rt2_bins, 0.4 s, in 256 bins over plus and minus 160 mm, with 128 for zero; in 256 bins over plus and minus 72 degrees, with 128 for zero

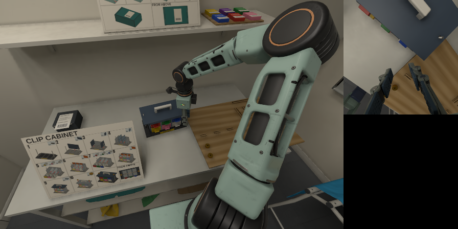R 485 -66 155, 2 -12 -99, 89 -45 7, 44. Base. Head -12 47. Camera -2 118 741, 66 -14 -73, -21 -98 0

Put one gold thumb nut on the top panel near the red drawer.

0 73 75 90 136 128 91 174 128 128 128 128 128
